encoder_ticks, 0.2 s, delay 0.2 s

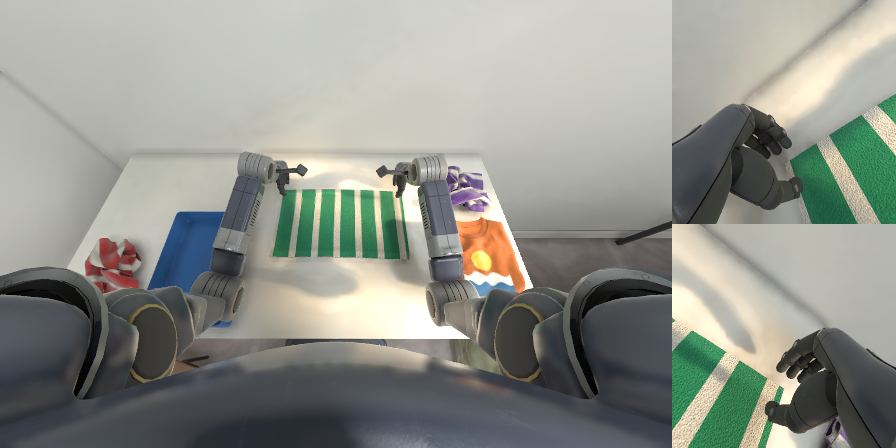R joints 19 23 -23 84 4 -70 9, 565 -210 45, -4 0 -100, 100 -5 -3, 36, tips 15 21 125, 21 72 126, 4 73 125, -12 73 121, -27 75 109. L joints 18 26 -30 82 5 -70 14, 572 176 45, -4 0 -100, -100 -1 4, 36, tips 15 -21 125, 21 -72 125, 4 -72 125, -13 -73 122, -27 -74 109. Torso joints 623. Base. Head 0 62. Camera 99 0 665, 47 0 -88, 0 -100 0
2260,2309,1782,3005,2091,1248,2147,36,15,21,125,21,72,126,4,73,125,-12,73,121,-27,75,109,2255,2339,1707,2981,2102,1250,2203,36,15,-21,125,21,-72,125,4,-72,125,-13,-73,122,-27,-74,109,623,0,0,2048,2047,2753

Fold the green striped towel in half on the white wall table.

2256,2318,1784,2975,2093,1266,2149,36,15,21,125,21,72,126,4,73,125,-12,73,121,-27,75,109,2249,2350,1708,2949,2105,1271,2205,36,15,-21,125,21,-72,125,4,-72,125,-12,-73,121,-28,-74,109,623,0,0,2048,2047,2752
